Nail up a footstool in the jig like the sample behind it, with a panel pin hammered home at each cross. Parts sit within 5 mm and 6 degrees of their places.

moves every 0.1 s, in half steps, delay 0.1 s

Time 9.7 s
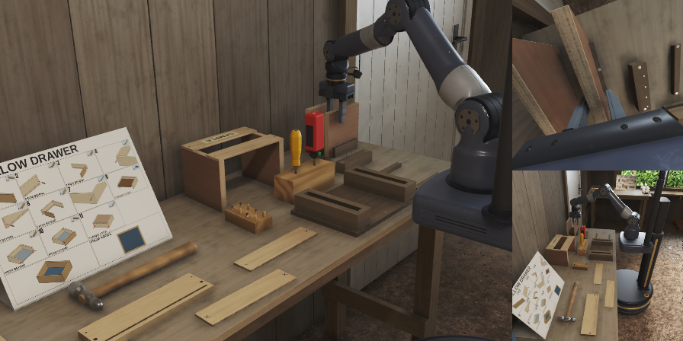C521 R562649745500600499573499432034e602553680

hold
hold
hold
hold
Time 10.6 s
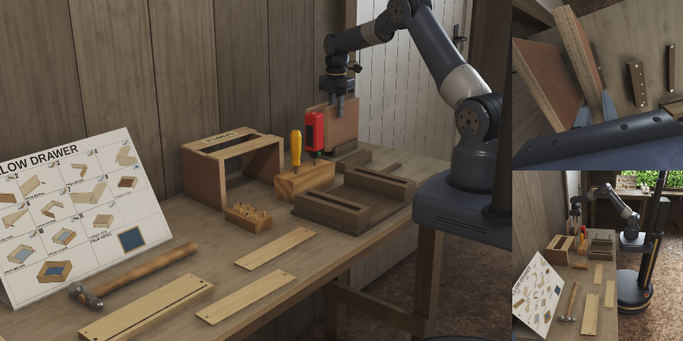C521 R562642744500600500573500432018e603551678

R497420459498484499500
R495418440500478500500
R495416431500474500500
R497416432500474500500
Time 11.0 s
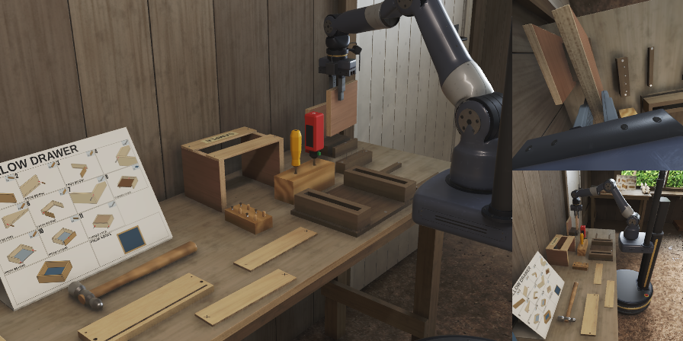C521 R561623732500600500583500444018e607539666

R495418431500474500500
R495418431500474500500
R496418434500474500500
R496418434500474500500
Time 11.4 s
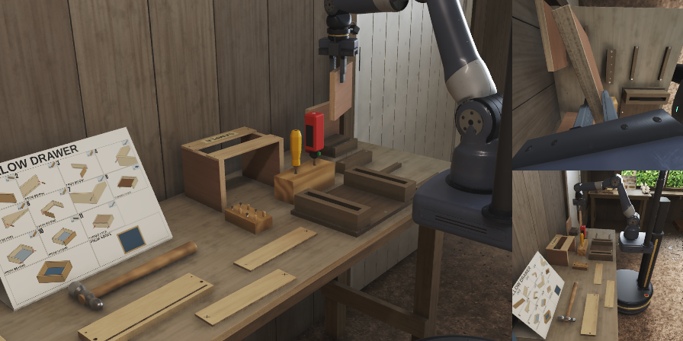C521 R560607720500600500591500459018e611532656

R495416431500474500500
R497420428500474500500
R496434420500474500500
R494448411500472500500
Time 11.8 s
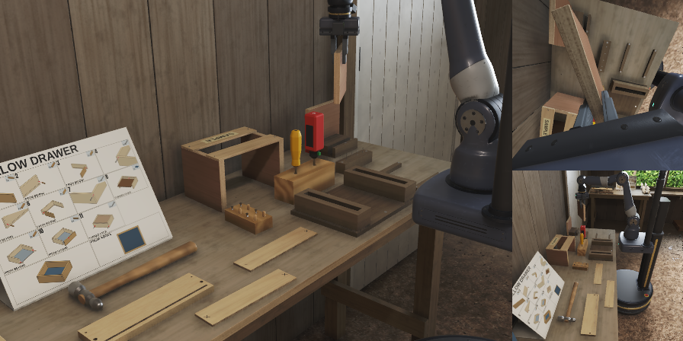C521 R559590704500600500598500478018e616526644

R494468402500472500500
R493486399500474500500
R492494396500474500500
R492498396500474500500
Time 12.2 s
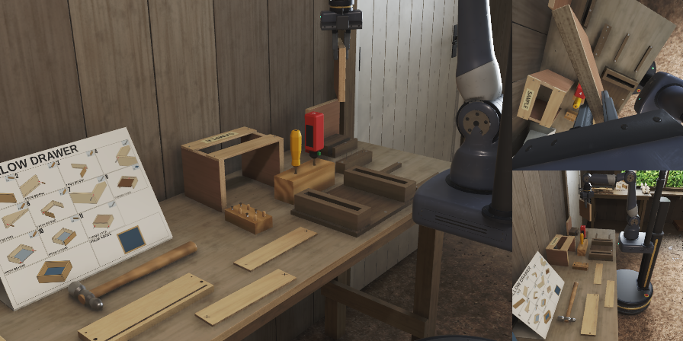C521 R557585682500600500600500499018e623521632

R492498395500474500500
R492498395500474500500
R493498399500474500500
R493500399500474500500
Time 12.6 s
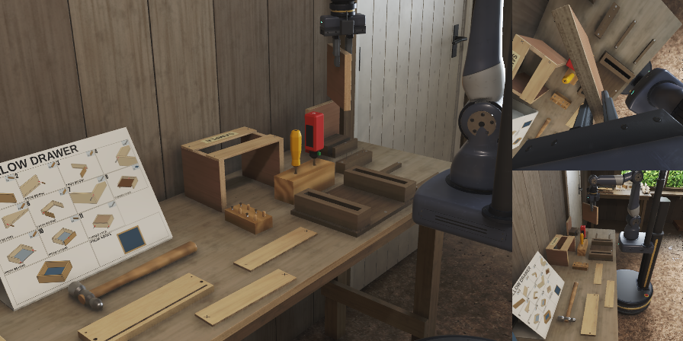C521 R555585659501600500598499519018e631519623

R492502396497474501500
R491508398497474501500
R491530407500472500500
R493556421500472500500
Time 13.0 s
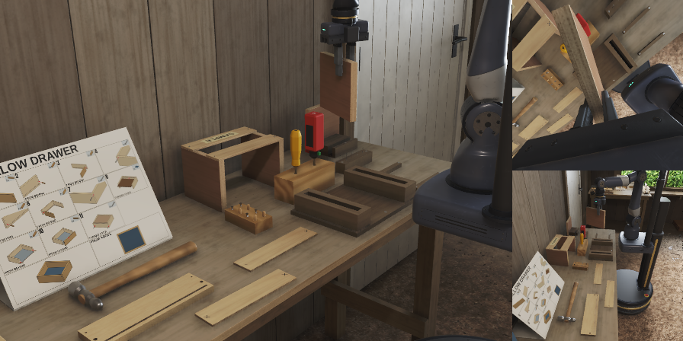C521 R554587637500600500592500539018e636519619

R494578437499474502500
R495590454499476502500
R495594460500478500500
R497596461500478500500
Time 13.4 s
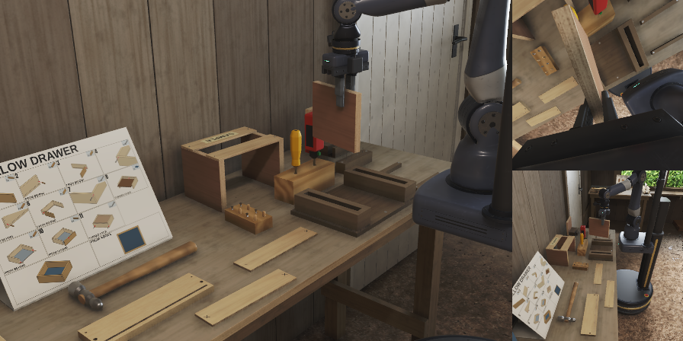C521 R553604623500600500583500556018e634519619

R497594461500478500500
R498590462500478500500
R498576468500480500500
R499558475499486502500
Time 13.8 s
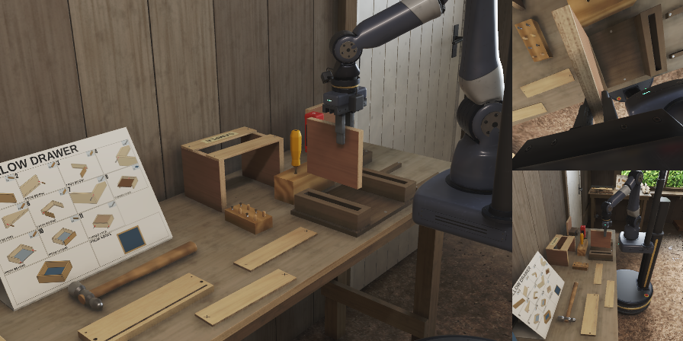C521 R552625614501600500572499569018e624520618

R500532487499492502500
R502508496
hold
hold
hold
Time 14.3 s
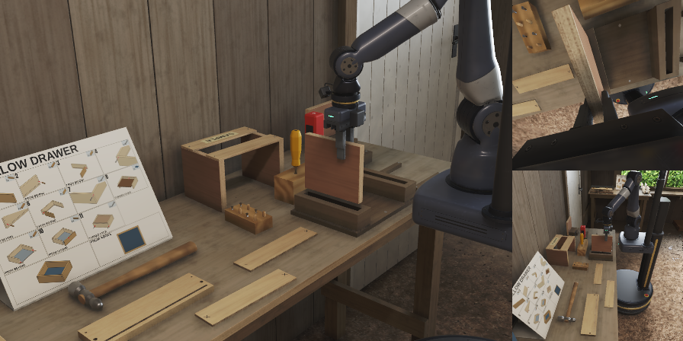C521 R552631612500600500568500573018e619521617

hold
hold
R500498504
hold
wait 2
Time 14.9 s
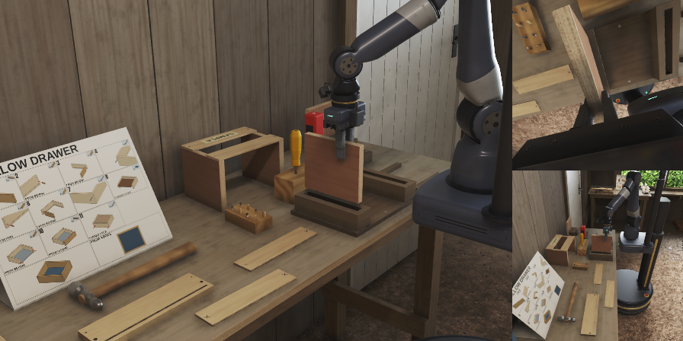C521 R551631612500600500568500573018e619521617

R499508502498500499500
R498520504495500496500
R498522504
R498518504
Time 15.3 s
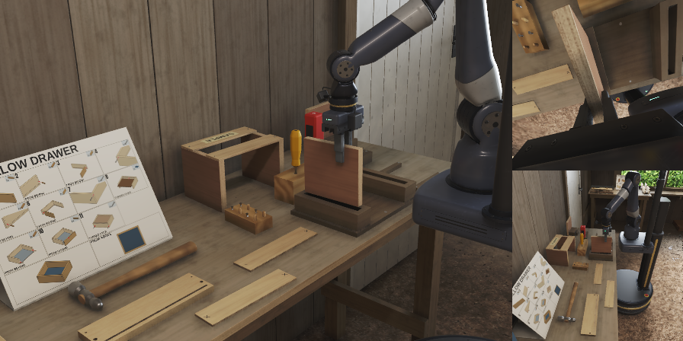C521 R551635613502600498568500573018e615522617

R498512504
R499508506
R501508503504500502500
R504514500506500505500
